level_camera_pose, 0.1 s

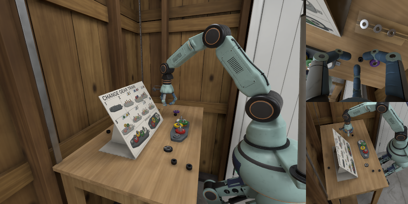R 92 313 959, 0 100 -1, 45 1 89, 31, tips 0 -24 133, 21 11 133, -20 12 133. Base. Camera 404, -1 29 96, 100 2 0
R523578490500600499545501589031t500500500i500500500m500500500 B500500500

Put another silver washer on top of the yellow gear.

R517579502500600500553500585031t500499500
